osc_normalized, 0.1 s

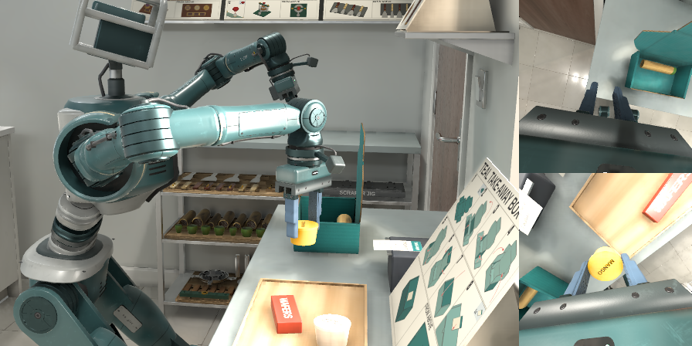R 455 -304 115, 0 -1 -100, -61 -79 0, 55. L 448 234 239, 38 -3 -93, -7 -100 1, 28. Base. Camera 447 -1511 476, -6 98 -21, 100 6 0

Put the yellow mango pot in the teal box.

[0.022, 0.187, 0.015, -0.002, 0.000, 0.082, 0.04, 0.000, 0.000, 0.000, 0.000, 0.000, 0.000, 0.49, 0.000, 0.000, 0.000]
